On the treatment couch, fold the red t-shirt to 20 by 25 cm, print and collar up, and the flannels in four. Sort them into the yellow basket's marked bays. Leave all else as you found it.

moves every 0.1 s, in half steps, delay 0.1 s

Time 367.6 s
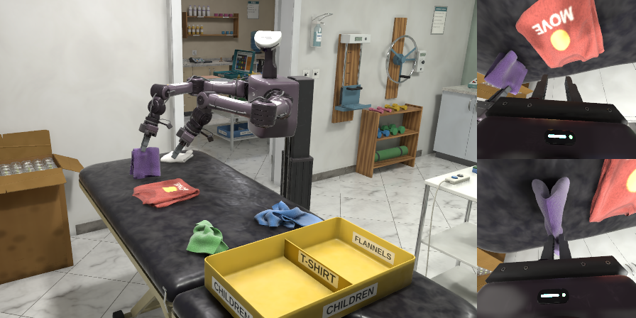C518 R389649740469591472545489412009e448583823 L432640694443582500501501400034e524581642

R492490525489500495500
R485490539483500493500
R481494549479500489500
R481502550477500488500
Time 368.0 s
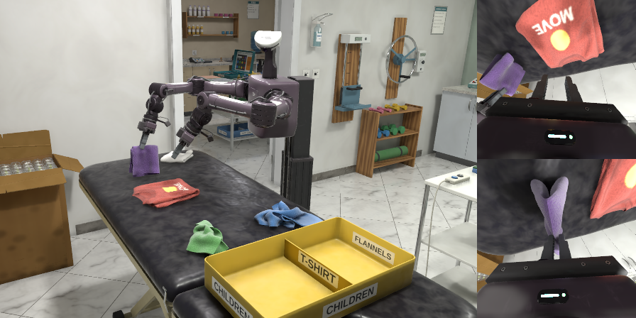C518 R386648746473589464544479413009e448585830 L432640694443582500501501400034e524581642

R479506550476500490500
R479512548478500491500
R481518544481500489500
R481526540481500489500
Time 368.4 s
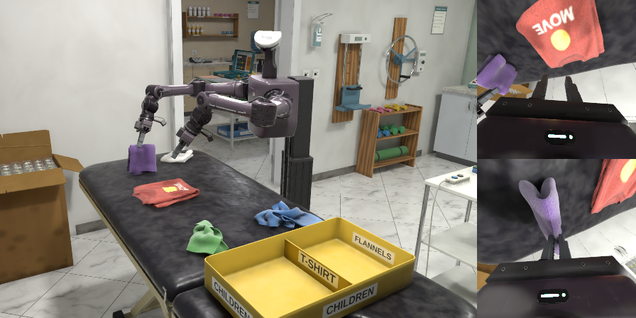C518 R381650756480584450542461418009e450590841 L432640694443582500501500400034e524581642

R483532540482500490500
R483536539482500492500
R485538535483500493500
R488542532485500494500
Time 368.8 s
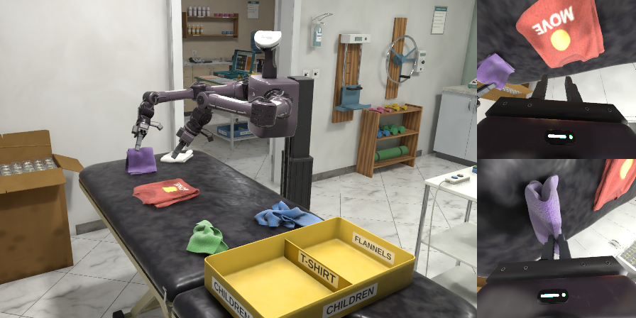C518 R376658765486578439539447424008e451595845 L432640694443582500501500400034e524581642

R490544528485500494500
R489544526485500494500
R490546524488500493500
R492544523488502493500e492514462
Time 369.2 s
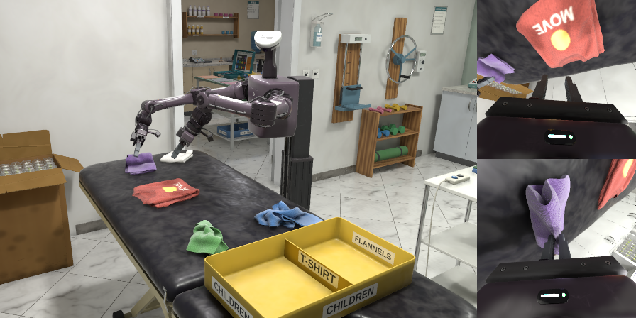C518 R373668771490571431536438431008e452601843 L432640694443582500501500400034e524581642

R494538519487502494500e491514459
R496528515489500495500e493514451
R500520511493500497500e495514450
R504510506496500498500e496508468
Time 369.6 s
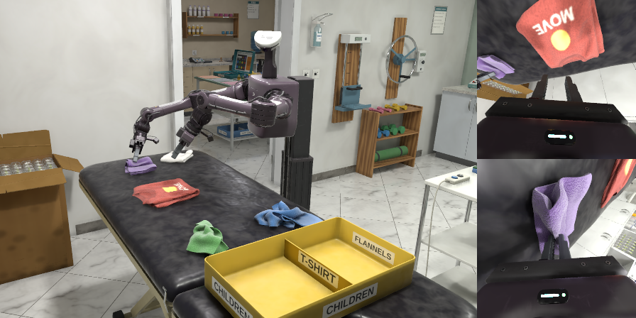C518 R371676775493566425533430436008e450604836 L432640694443582500501500400034e524581642

Re498502484
hold
hold
hold
R500496511502500501500
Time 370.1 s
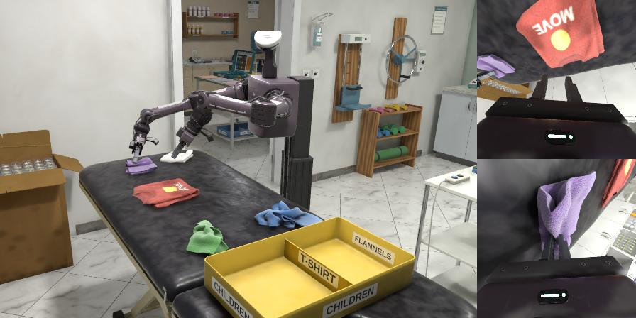C518 R370676775493565424533430437008e450604833 L432640694443582500501500400034e524581642

R493492525503502503500
R488490538506502507500
R483494549507502509500
R482498553509502510500
